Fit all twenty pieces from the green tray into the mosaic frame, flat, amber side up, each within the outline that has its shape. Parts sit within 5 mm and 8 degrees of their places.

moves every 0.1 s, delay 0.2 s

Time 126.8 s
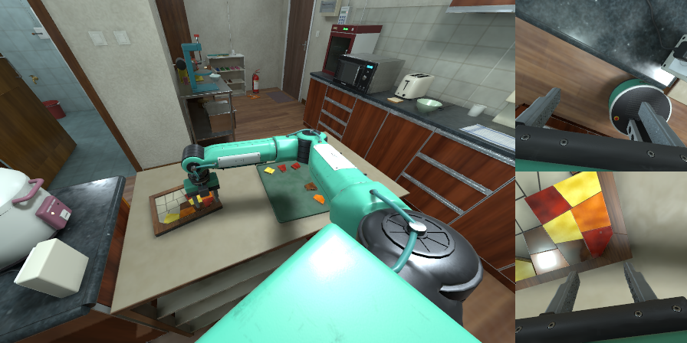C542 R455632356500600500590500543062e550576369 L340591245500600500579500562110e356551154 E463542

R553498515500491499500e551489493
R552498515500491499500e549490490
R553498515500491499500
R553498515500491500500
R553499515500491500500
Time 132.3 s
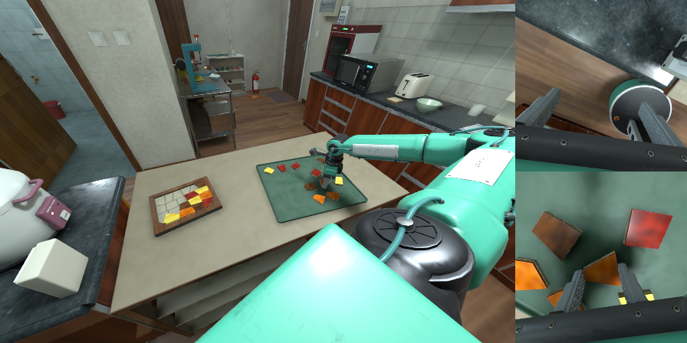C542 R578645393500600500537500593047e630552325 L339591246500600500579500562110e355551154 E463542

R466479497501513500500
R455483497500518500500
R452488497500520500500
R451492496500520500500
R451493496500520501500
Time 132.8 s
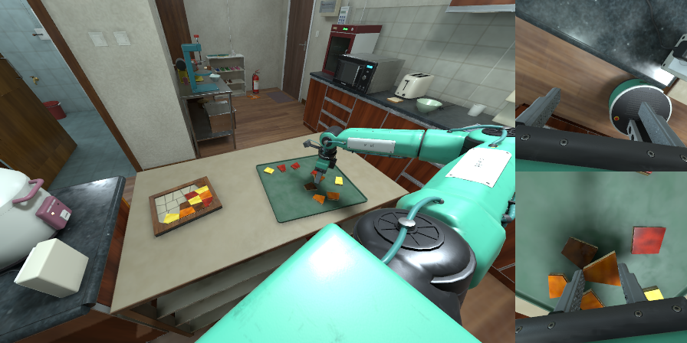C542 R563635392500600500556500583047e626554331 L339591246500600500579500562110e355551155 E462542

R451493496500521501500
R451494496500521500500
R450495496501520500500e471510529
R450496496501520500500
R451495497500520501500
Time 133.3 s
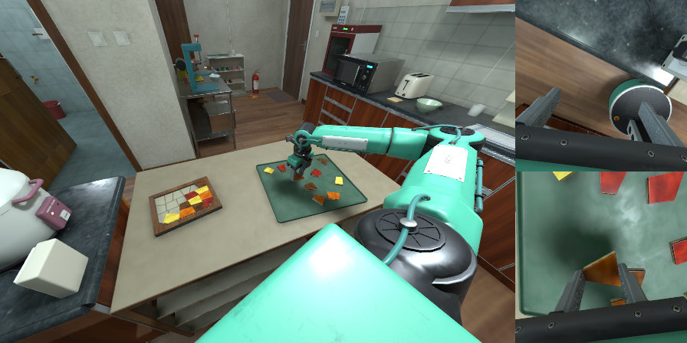C542 R536632390500600500583500556047e613561344 L339591246500600500579500562110e355551154 E462542

R452497496500520501500
R452497496500521500500
R451497496501521500500
R451497497501520501500
R451497497500520501500e459506520
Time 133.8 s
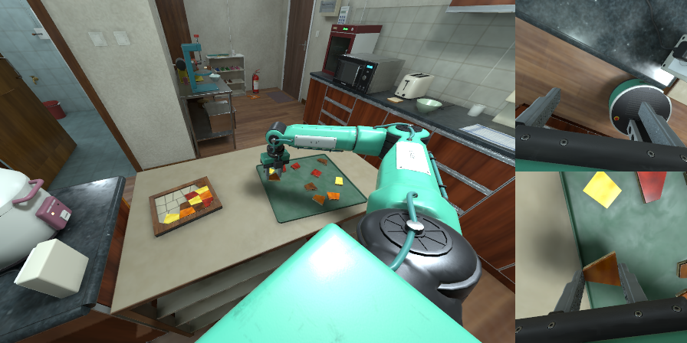C542 R510630389500600500598500522047e595567357 L340592246500600500579500562110e355551154 E462542

R451498496500521500500
R451498496500521500500
R451498496501520501500
R452499496501520501500
R452500496500520500500
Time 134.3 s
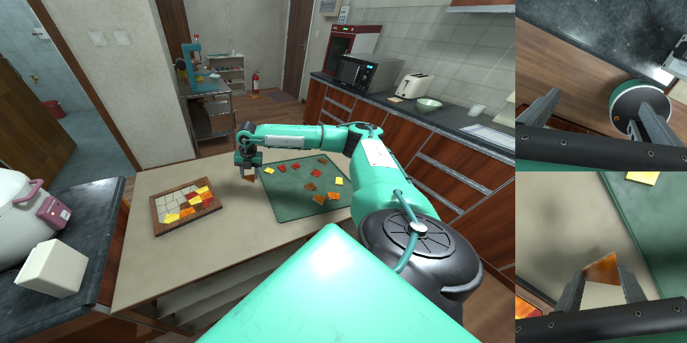C543 R483629387500600500599500484047e572570366 L340592245500600500579500562110e356551154 E463542

R451500497500520500500
R451500497500521501500
R452501497501521501500e452503502
R452501496501520501500e450501500
R452502496500520500500
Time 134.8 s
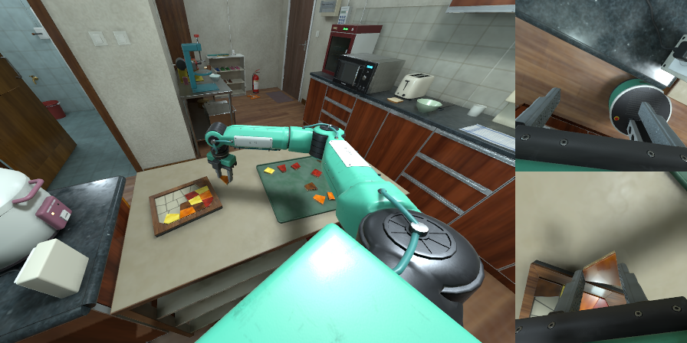C543 R457630385500600499585500448047e547573369 L340592245500600500579500562110e356551154 E463542

R452504497500520500500
R453505497501519501500
R460507497501517501500
R468509498500514501500
R482511499500508501500
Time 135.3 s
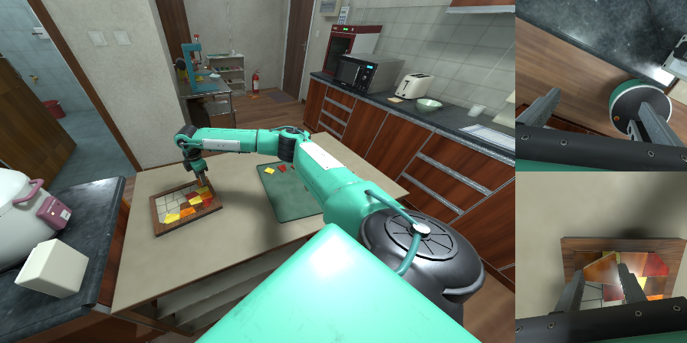C543 R431632383500600500561500421047e521575366 L340592245500600500579500562110e356551154 E463542

R494510499
R501506500
hold
R501499500500501500500
hold
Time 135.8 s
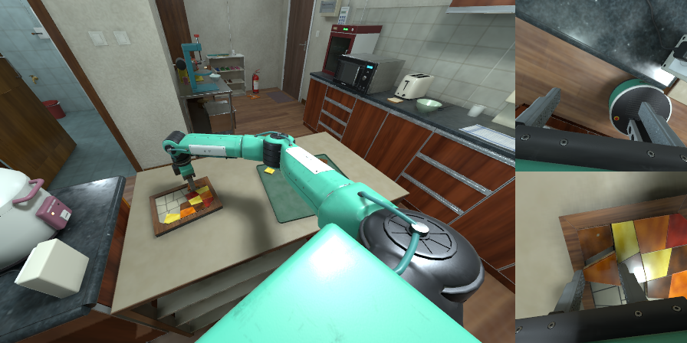C543 R424637383500600500553500415047e516577364 L340592245500600500579500562110e356551154 E463542

hold
hold
hold
R503499500
hold
R503499500
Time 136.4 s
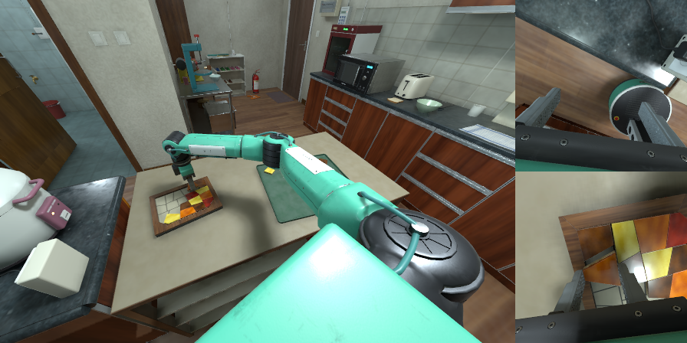C543 R424637383500600500552500415047e516577364 L340592245500600500579500562110e356551154 E462542

hold
hold
hold
R501501499
R501503499
R501504499
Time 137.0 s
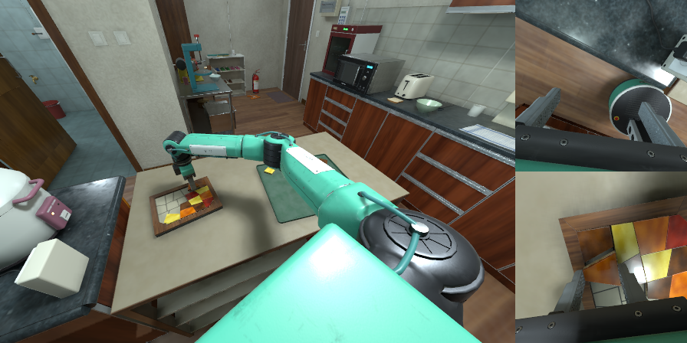C542 R424637383500600500552500415047e516578364 L340592245500600500579500562110e356551154 E463542

R501505499
R502505500
R504504501
R504502501
R502501500
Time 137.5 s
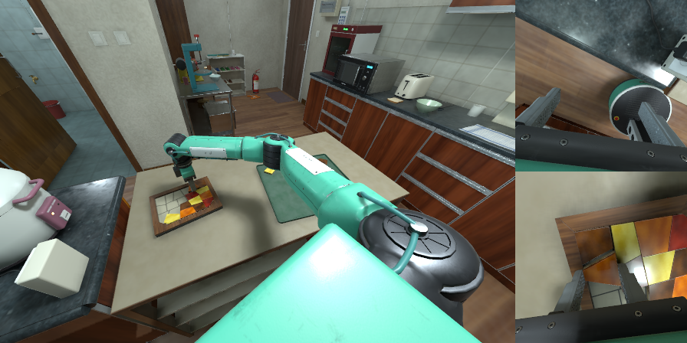C542 R424640383500600500552500415047e516579363 L340592245500600500579500562110e356551154 E463542

R501500500
hold
hold
R502499500500500500510
R502499500500500500508
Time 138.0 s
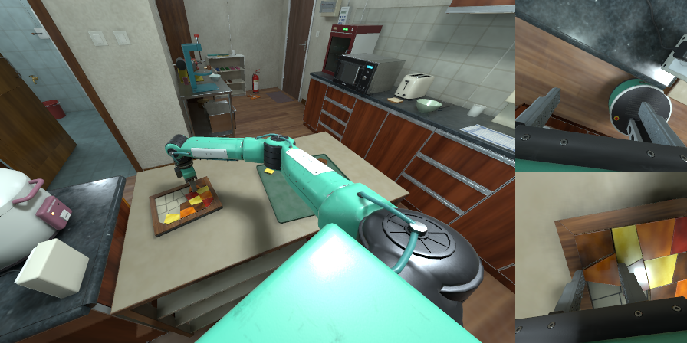C542 R425641383500600500552500415047e516579363 L340592245500600500579500562110e356551154 E463542

hold
hold
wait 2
R502492500500500500506
R506485501
R522483507
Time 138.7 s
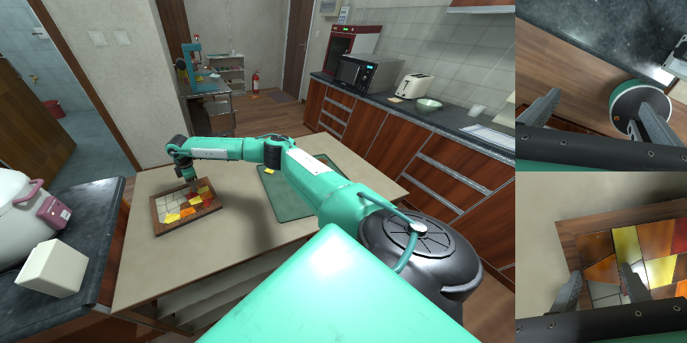C543 R425641383500600500552500415058e517579364 L340592245500600500579500562110e356551154 E463542

R539486512500501500500
R549489516500502500500
R552492517500503500500
R553495517
R553496517500502500500
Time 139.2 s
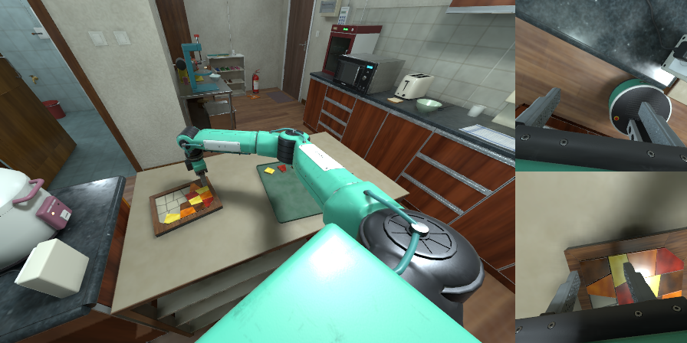C543 R441633389500600500550500414061e535576368 L340592245500600500579500562110e356551154 E463542

R552497517500502500500
R552498518499502500500
R553498518499502500500
R553498518500503500500
R553499517
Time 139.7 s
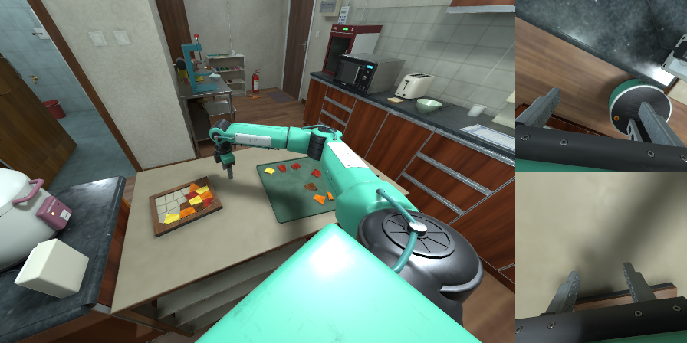C543 R468632398500600500547500412061e560574368 L340592245500600500579500562110e356551154 E463542

R552500517500502499500
R552501517500502499500e533491492
R552501517500503500500
R552501517500503500500
R552503516
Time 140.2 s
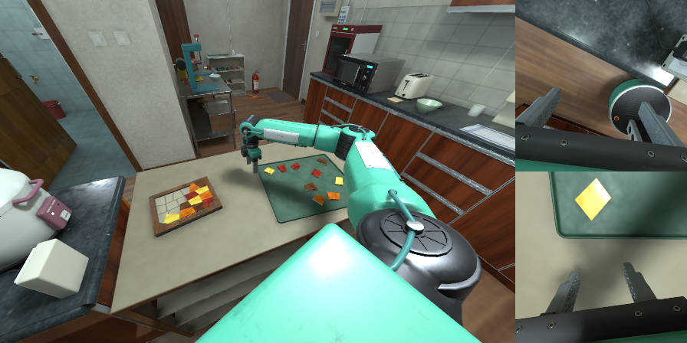C543 R496632408500600500543500410061e581570363 L340591245500600500579500562110e356551154 E462542

R551504517500502500500
R549505516500502500500
R543508514500502500500
R534509511
R520510506500501499500
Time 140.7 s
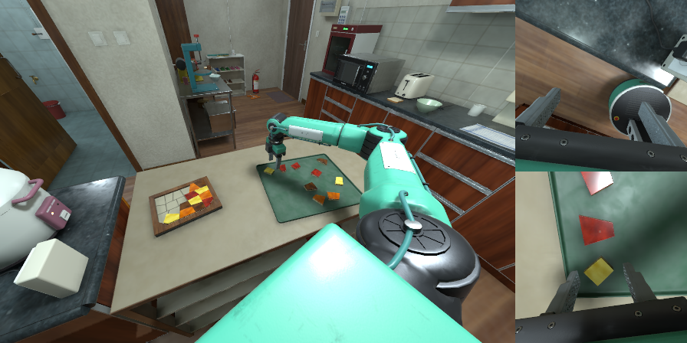C543 R523635418500600500540500408061e595568357 L340591245500600500579500562110e355551154 E463542

R508509502
R501506500
hold
hold
hold
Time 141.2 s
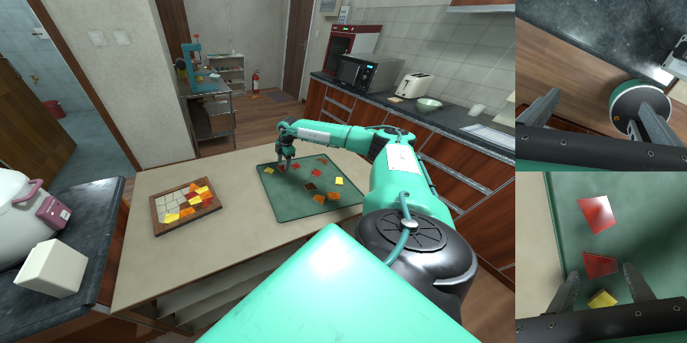C543 R530639420500600500538500408061e596569356 L340591245500600500579500562110e356551154 E463542

hold
hold
R499499498
hold
R500499499
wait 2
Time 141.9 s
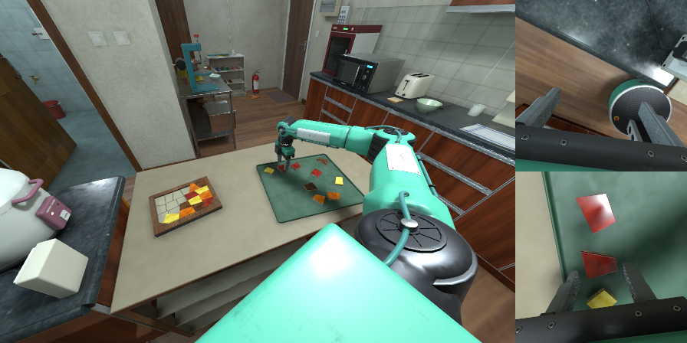C543 R530639420500600500538500408061e596569356 L340591245500600500579500562110e356551154 E463542

R500502499
R500506499
R500509499
R500509499
R501507499
R501505499
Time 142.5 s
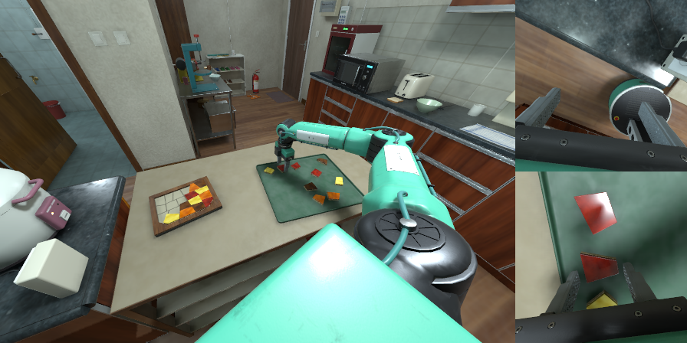C543 R529643420500600500538500408061e596570356 L340591245500600500579500562110e356551154 E463542

hold
hold
hold
R500499500500500500460
R500499500500500500460
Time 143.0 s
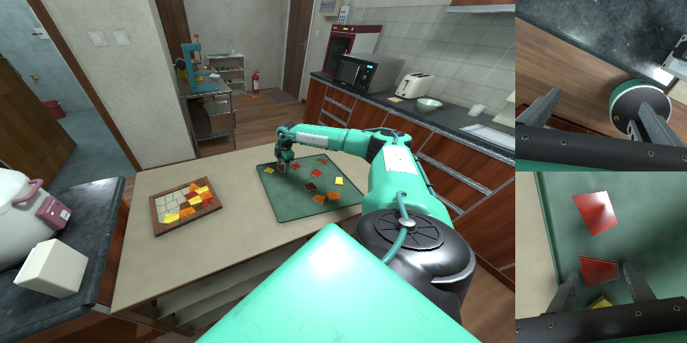C543 R529645420500600500538500408061e595570356 L340591245500600500579500562110e356551154 E463542

R500499499500500500460
R501499499500500500490
R501499499500500500490
R501499499500500500490
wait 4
R500491499
R498483498
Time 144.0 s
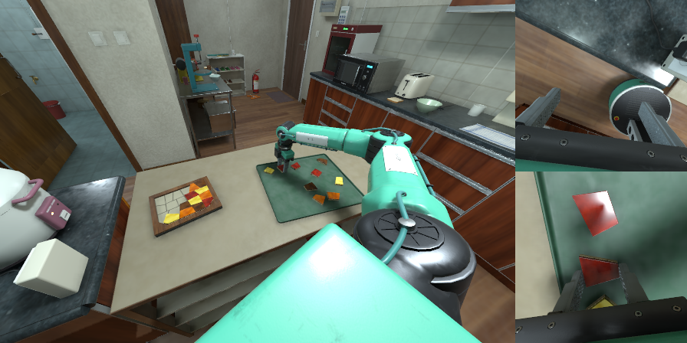C543 R529645420500600500538499408049e595571356 L340591245500600500579500562110e356551154 E463542

R484478494
R468477488500499501500
R457481484500498500500e480498511
R452486482500498500500
R449490481500498500500
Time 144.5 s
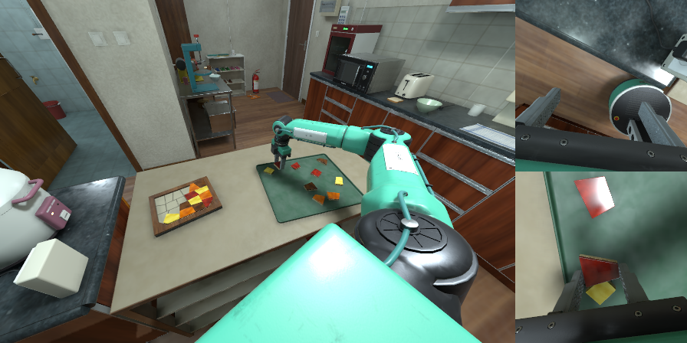C543 R520636417500600500539500408049e591569359 L340591245500600500579500562110e355551154 E462542

R449492480500498500500
R449493480500498501500
R450494481500498501500
R449495481500498501500
R449495481500498500500
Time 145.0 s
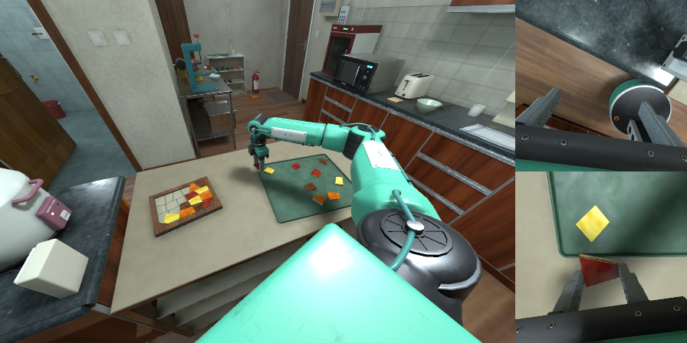C543 R493631407500600500543500410049e575571365 L340591245500600500579500562110e356551154 E463542

R450496480500498500500e457501509
R450497480501498500500
R449497481501498501500
R450499481500498501500
R450499481500498500500
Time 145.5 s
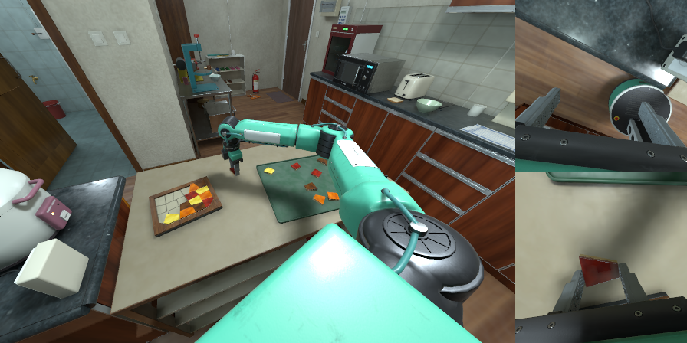C543 R466630396500600500546500411049e553573369 L340592245500600500579500562110e356551154 E463542

R450500481500498500500
R449500480500498501500
R450501481500498501500
R450503481501498501500
R452506482501498500500
